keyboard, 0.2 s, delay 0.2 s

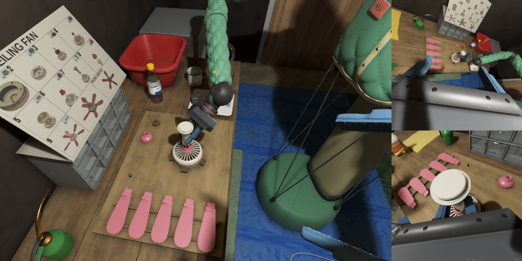R -46 648 500, -63 58 -51, -63 0 78, 29. L 135 194 100, -57 60 56, 42 -38 83, 110. Camera 792, -1 77 64, 100 1 0

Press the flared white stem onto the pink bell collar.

R> d1 f5 x28
